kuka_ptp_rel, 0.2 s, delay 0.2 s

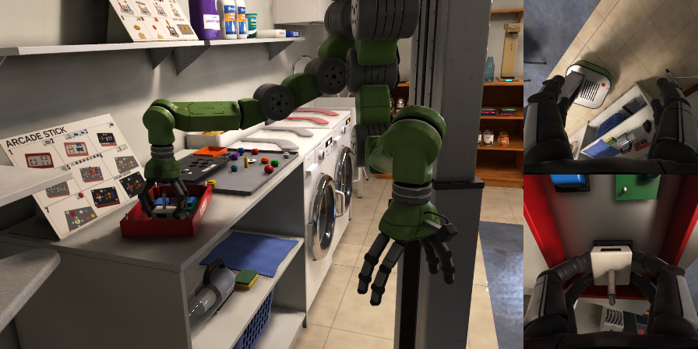R joints -20 27 31 37 148 108 -13, 610 8 51, 7 7 -100, -100 3 -7, 50, tips 18 -32 146, 18 34 146, -18 34 146, -18 -32 146. L joints 89 -44 53 103 120 148 -126, 86 439 75, 0 0 -100, 92 39 0, 126, tips 18 74 147, 18 -74 147, -18 -74 147, -18 74 147. Torso joints 799. Base. Camera 294 1100 477, 4 -96 -29, -100 -3 -5

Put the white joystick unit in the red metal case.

R: PTP_REL {A1 0.13, A2 -0.81, A3 0.54, A4 0.52, A5 -0.15, A6 0.35, A7 -0.29}
R: GRIP(35.4)
